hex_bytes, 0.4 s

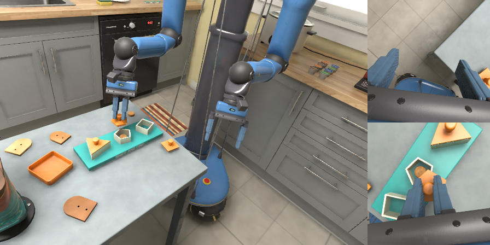R -142 510 645, 0 90 -44, -100 0 1, 18. L 212 496 565, -9 89 -45, -98 0 19, 94. Camera 610, 10 61 78, 99 -16 0

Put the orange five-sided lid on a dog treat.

8F972993D800800800E2A801800800800800800000
